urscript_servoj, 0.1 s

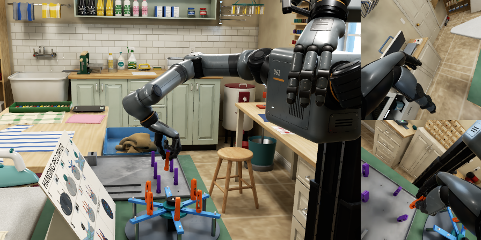R joints 55 73 -64 110 114 -100 -121, 417 -272 141, -1 -1 -100, -98 18 1, 5, tips 17 38 122, 25 60 124, 6 59 124, -13 42 58. L joints 69 147 -37 144 108 -79 71, 361 397 481, -1 0 -100, -73 -69 0, 96, tips 17 13 122, 29 -106 123, 6 -107 125, -18 -107 121. Torso joints 802. Base. Camera 808 1005 605, -32 -92 -24, -95 32 2
servoj([0.9574, 1.2819, -1.1106, 1.9230, 1.9892, -1.7499, -2.1163]) # right
rq_move(242) # right
set_thumb([0.017, 0.038, 0.122]) # right
set_index([0.025, 0.060, 0.124]) # right
set_middle([0.006, 0.059, 0.124]) # right
set_ring([-0.013, 0.042, 0.058]) # right
servoj([1.1956, 2.5629, -0.6471, 2.5087, 1.8926, -1.3723, 1.2432]) # left
rq_move(0) # left
set_thumb([0.017, 0.013, 0.122]) # left
set_index([0.029, -0.106, 0.123]) # left
set_middle([0.006, -0.107, 0.125]) # left
set_ring([-0.018, -0.107, 0.121]) # left
set_torso([0.802])
set_base([0.000, 0.000, 0.0000])

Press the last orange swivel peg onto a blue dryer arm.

servoj([1.0046, 1.1744, -1.0950, 1.9147, 2.0085, -1.7619, -2.0019]) # right
rq_move(255) # right
set_thumb([0.020, 0.061, 0.113]) # right
set_index([0.024, 0.047, 0.119]) # right
set_middle([0.006, 0.047, 0.118]) # right
set_ring([-0.013, 0.041, 0.058]) # right
servoj([1.1943, 2.5620, -0.6482, 2.5078, 1.8915, -1.3711, 1.2431]) # left
set_base([0.000, 0.000, -0.0001])
